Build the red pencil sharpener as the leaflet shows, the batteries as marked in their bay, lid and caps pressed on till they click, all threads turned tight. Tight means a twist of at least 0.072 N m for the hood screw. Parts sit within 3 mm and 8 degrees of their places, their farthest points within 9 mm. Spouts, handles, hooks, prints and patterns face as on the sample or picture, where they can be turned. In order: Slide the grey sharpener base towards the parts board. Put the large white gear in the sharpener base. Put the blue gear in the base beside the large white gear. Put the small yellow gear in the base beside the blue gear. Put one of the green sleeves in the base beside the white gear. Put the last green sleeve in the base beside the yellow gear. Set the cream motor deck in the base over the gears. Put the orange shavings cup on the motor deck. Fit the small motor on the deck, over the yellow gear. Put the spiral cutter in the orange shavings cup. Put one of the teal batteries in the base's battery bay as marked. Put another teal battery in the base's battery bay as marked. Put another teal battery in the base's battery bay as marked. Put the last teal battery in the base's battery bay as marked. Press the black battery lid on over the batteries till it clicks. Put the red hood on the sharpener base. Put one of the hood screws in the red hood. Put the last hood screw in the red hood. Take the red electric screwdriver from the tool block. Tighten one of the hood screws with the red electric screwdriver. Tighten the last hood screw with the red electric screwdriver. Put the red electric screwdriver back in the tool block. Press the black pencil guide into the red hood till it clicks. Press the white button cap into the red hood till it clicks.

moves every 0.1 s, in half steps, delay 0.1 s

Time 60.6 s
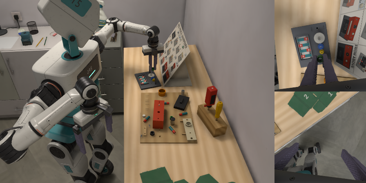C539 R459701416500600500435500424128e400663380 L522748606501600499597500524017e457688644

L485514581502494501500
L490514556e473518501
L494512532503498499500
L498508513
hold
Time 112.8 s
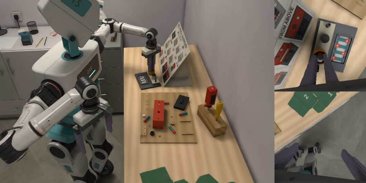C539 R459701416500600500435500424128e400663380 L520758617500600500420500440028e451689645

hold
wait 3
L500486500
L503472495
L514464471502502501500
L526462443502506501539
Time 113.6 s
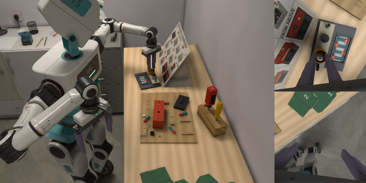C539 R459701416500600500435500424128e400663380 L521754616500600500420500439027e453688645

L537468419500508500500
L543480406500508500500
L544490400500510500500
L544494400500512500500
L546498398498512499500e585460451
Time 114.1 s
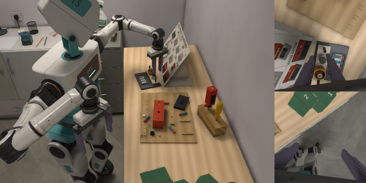C539 R459701416500600500435500424128e400663380 L531748592499600501416500446057e476679637

L546500398498510499500e583460442
L546500398498512499500e582466434
L546504398498512499500e576472428
L544506400498512499500
L546506401498512499500
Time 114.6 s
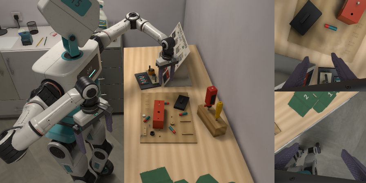C539 R459701416500600500435500424128e400663380 L544748565499600501410500456066e498670618

L546506398498512499500
L544508400498512499500
L546508401499510497500
L546508401499510497500
L542508408498508499500
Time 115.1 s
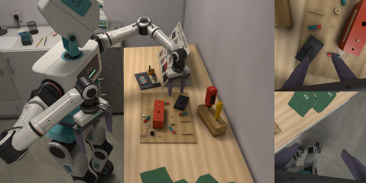C539 R459701416500600500435500424128e400663380 L556750537500600501406500466066e512670592

L536508420498508499500
L527506444
L518504466
L508502484
hold
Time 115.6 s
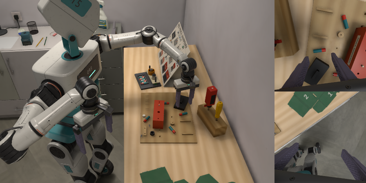C539 R459701416500600500435500424128e400663380 L563752521499600500405499470066e515672578

hold
L502498501500502500500
hold
L500500500
L499502502
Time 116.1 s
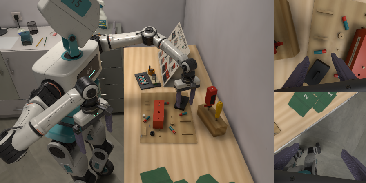C539 R459701416500600500435500424128e400663380 L563752521500600500404500471066e516672577

L499512502
L499524502
L499542502
L500556500
L502556501e502522494
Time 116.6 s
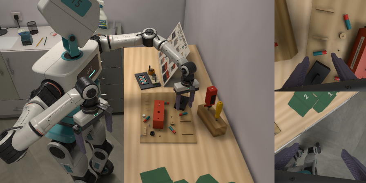C539 R459701416500600500435500424128e400663380 L563760521500600500404500471066e516677577

L502550501e500514493
L500538500e499516497
L500526500e499512497
L502512501e500506500
L500504500
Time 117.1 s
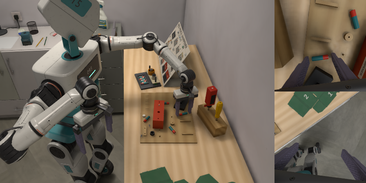C539 R459701416500600500435500424128e400663380 L563770521500600500404500471066e516680575

hold
L500500500501500498472
hold
hold
hold
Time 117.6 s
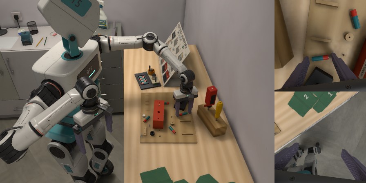C539 R459701416500600500435500424128e400663380 L563769521500600500404501471056e516680575

hold
hold
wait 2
L500488500
L498474503
L489456517
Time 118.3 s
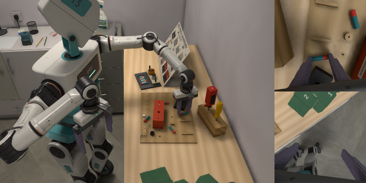C539 R459701416500600500435500424128e400663380 L563767521500600500404501471048e516679576

L477446535
L461448558499500502500
L448456576
L441466586
L442472589
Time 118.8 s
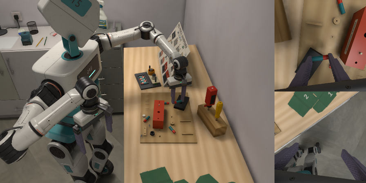C539 R459701416500600500435500424128e400663380 L552754537501600500404501471048e510671598

L441478590
L438482591502502501500e443494590
L438486591
L439488592
L438492594
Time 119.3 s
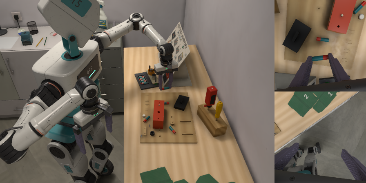C539 R459701416500600500435500424128e400663380 L538750559501600500404501472048e497670619

L437496592501502503500
L439500592
L439504592
L439508592
L441514590
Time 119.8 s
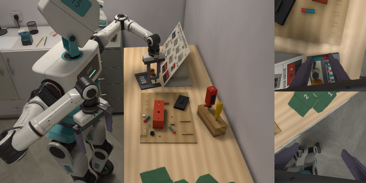C539 R459701416500600500435500424128e400663380 L519750586501600499404501473048e467682641

L442526589503502502500
L444536585e398550517
L452546569
L465554549
L480548530
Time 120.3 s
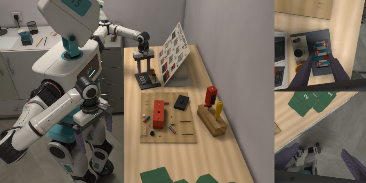C539 R459701416500600500435500424128e400663380 L506759605500600500404500474048e445692646

L494534513500500500500
L498518503
hold
hold
hold
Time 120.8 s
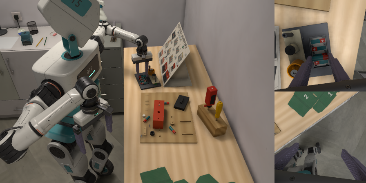C539 R459701416500600500435500424128e400663380 L505765608500600500404500474048e440693646

hold
L503504499
L503508499
L502510501
L500510500
L500512500
L500512500
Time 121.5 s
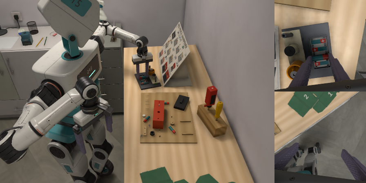C539 R459701416500600500435500424128e400663380 L505767608500600500404500474048e441692646

L500510500
L499512502
hold
hold
L500504500500500500510
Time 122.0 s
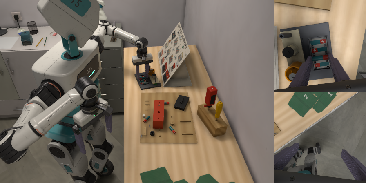C539 R459701416500600500435500424128e400663380 L505768608500600500404500474048e441692646

L500502500500500500508
hold
hold
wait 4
L497488501e497510498
L498472499
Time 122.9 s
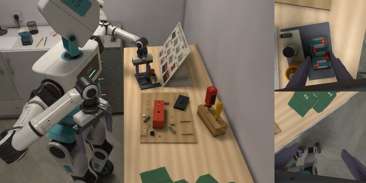C539 R459701416500600500435500424128e400663380 L505768608500600500404500474056e441692646

L505450489
L514436476500502500510
L529442449500506500500
L541454424500510500500
L548466412502510501500
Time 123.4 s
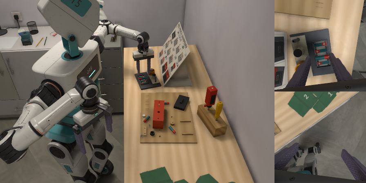C539 R459701416500600500435500424128e400663380 L509755600501600500403501476065e452689645

L549476408499510502500
L550484406499512502500
L550488406498512499500
L551492404498512499500e595448443
L551494404498512499500e593454432
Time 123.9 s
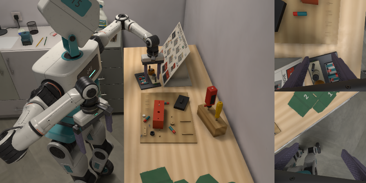C539 R459701416500600500435500424128e400663380 L523749575499600500401500487066e482675633

L553496405498512499500e584464426
L550504406498510499500e575472423
L546508415498508499500
L538510427498508499500
L526512450
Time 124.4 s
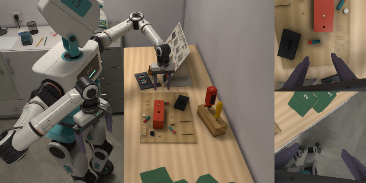C539 R459701416500600500435500424128e400663380 L536750550499600500400499496066e502668613

L516514472
L508510488498502499500
hold
hold
hold
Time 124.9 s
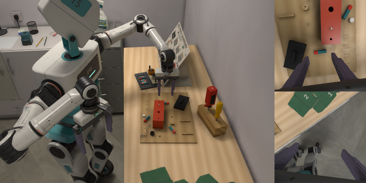C539 R459701416500600500435500424128e400663380 L539752544499600500400499499066e504669609

hold
L502510501501498498500
L502524501
L500544500
L500556500
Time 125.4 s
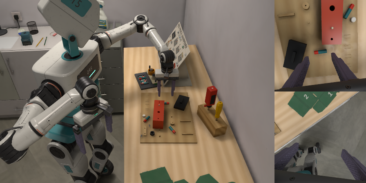C539 R459701416500600500435500424128e400663380 L539755545500600500400500498066e505671609

L500556500
L500548500
L500538500
L500526500
L500514500
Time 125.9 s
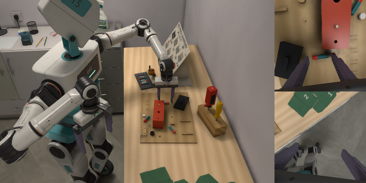C539 R459701416500600500435500424128e400663380 L539768545500600500400500498066e506675607

hold
hold
L500498500500500500472
hold
hold
hold
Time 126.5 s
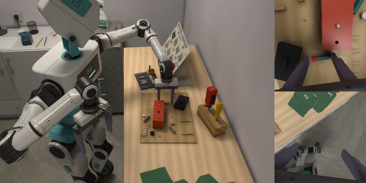C539 R459701416500600500435500424128e400663380 L539769545500600500400500498056e506676607

hold
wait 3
L500490500
L496478502
L482470512500498500500e486482522
L464468526500496500500e475484538
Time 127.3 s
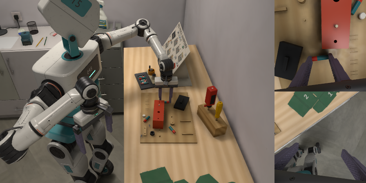C539 R459701416500600500435500424128e400663380 L537765546500600500400500497048e505674609

L445474543500494500500e461490556
L433484559499492502500
L429490571501492503500
L433492576501492503500
L438494579502490501500
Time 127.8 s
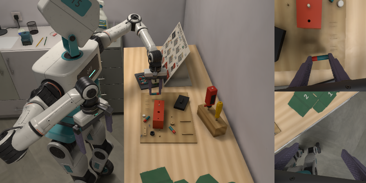C539 R459701416500600500435500424128e400663380 L522761560501600500400501491048e493674624

L442498584502490501500
L449498588502490501500
L455500590502490501500
L463502593502490501500
L468504596502490501500e390548526
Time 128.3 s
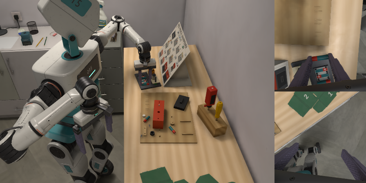C539 R459701416500600500435500424128e400663380 L507760586501600500402500481048e460685644

L474506598502490501500
L481508595502492501500
L489510589502492501500
L494512575e449516497
L497514551502496501500
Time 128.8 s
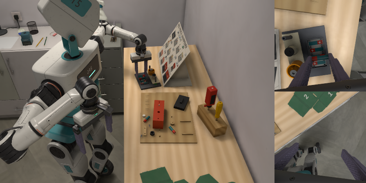C539 R459701416500600500435500424128e400663380 L503762608500600500403500474048e439692646

L501514527
L501508513
L502502504
hold
hold
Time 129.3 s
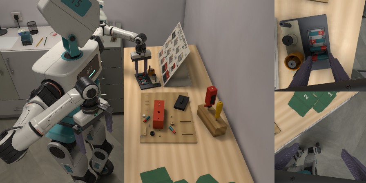C539 R459701416500600500435500424128e400663380 L503765614500600500404500473048e435694646

L501504498
L501510498
L500512500498500499500
L500510500
L500510500
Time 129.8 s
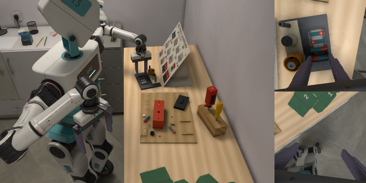C539 R459701416500600500435500424128e400663380 L503767614500600499404500473048e435693646

L500512500
L500512500
L500512500
hold
hold
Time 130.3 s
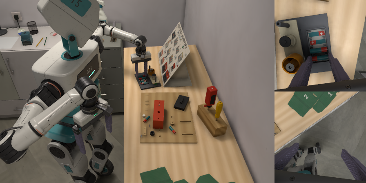C539 R459701416500600500435500424128e400663380 L503768614500600500404500473048e435693646

hold
L500504500500500500510
L500502500500500500508
hold
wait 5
L500488500
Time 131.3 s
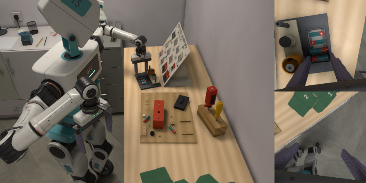C539 R459701416500600500435500424128e400663380 L503768613500600500404500473056e436693646

L499474497e498504499
L503454488500504500500e508508498
L510442471500510500504
L521448442500516500500
L529462416500522500500
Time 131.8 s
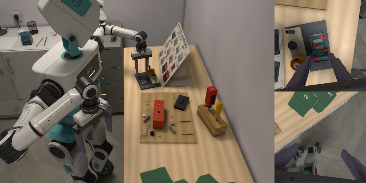C539 R459701416500600500435500424128e400663380 L505757607500600500402500480056e441692646

L533474402500526500500
L533480399500530500500
L533484399500532500500
L534486401498532499500
L534488401497532501500
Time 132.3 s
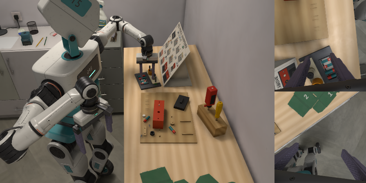C539 R459701416500600500435500424128e400663380 L514751580500600501400500507060e470681640

L534490401499532502500e600452443
L536492399500534500500
L536492399498536499500
L533494399498536499500
L534496401498534499500
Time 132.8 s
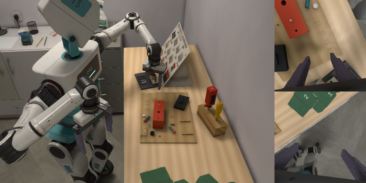C539 R459701416500600500435500424128e400663380 L524749553500600501408499539060e496670621

L536496399498534499500
L534496398498534499500
L534498398498534499500
L534500401498534499500e540492407
L534500401498532499500
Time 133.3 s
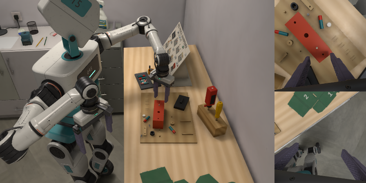C539 R459701416500600500435500424128e400663380 L533748525500600501425499566060e511667595

L534500401498530499500
L534504401498530499500
L533506402498528499500
L532508411498524499500
L529510423498518499500
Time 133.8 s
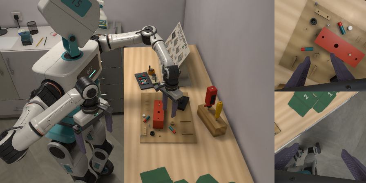C539 R459701416500600500435500424128e400663380 L542750498499600500445499584060e516670568

L520512448499512497500
L511512472499508497500
L508506488
hold
hold
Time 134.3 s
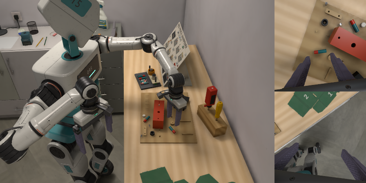C539 R459701416500600500435500424128e400663380 L545752490500600500451500587060e515673558

hold
L500510500
L500524500
L502544501
L502556501
L500558500
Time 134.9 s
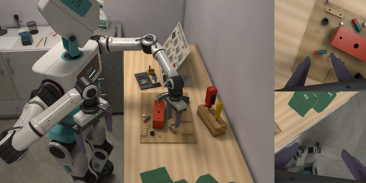C539 R459701416500600500435500424128e400663380 L545759491500600500451500587060e516677558

L500548500
L500536500
L500526500
L500514500
hold
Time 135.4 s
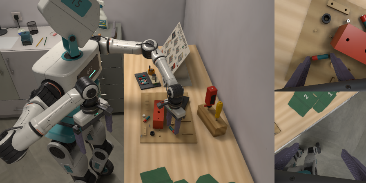C539 R459701416500600500435500424128e400663380 L545769490500600500451500587060e516682557

hold
L500500500500500500478
hold
hold
hold
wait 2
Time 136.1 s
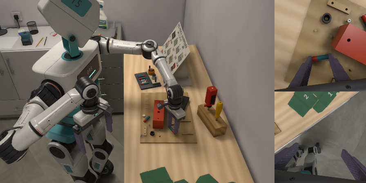C539 R459701416500600500435500424128e400663380 L545769490500600500451500587048e516682557

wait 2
L500488500
L501474503500498500500
L502452511500494500500e501466517
L501438524500488500500
L499434552500482500500
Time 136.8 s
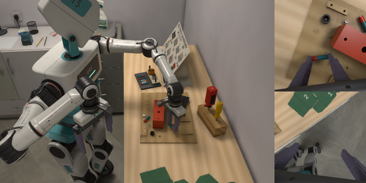C539 R459701416500600500435500424128e400663380 L545764491500600500449500586048e516678559

L497442577500476500500
L493452594501474503500
L490462599501472503500
L486472601501470503500
L482478603502468501500
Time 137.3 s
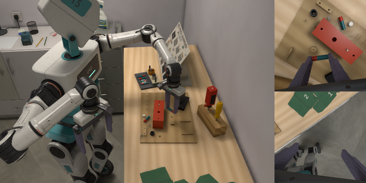C539 R459701416500600500435500424128e400663380 L544748514501600499429501571048e513668586

L479482604502468501500e467484593
L477488604502466501500
L473492602502466501500
L470494600502466501500
L467498601501466503500
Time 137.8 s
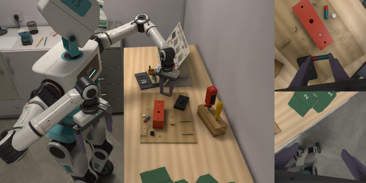C539 R459701416500600500435500424128e400663380 L538745540501600500412501548048e505667607

L464502601501466503500
L461504599502466501500
L458506597502466501500
L456510596502468501500
L453516593502468501500
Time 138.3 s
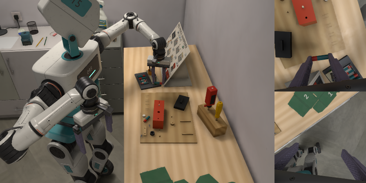C539 R459701416500600500435500424128e400663380 L527745569500600499401500515048e482676634

L449522591502468501500
L448526590502470501500
L447534585500472500500
L447542577500472500500e398548524
L454552563502476501500e417542513
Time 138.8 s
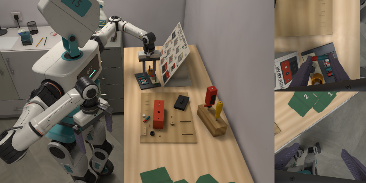C539 R459701416500600500435500424128e400663380 L513753594501600499401500486048e454688645

L466554545502482501500e441522506
L479546525502488501500e467508502
L491532511500494500500
L498516503500496500500
hold
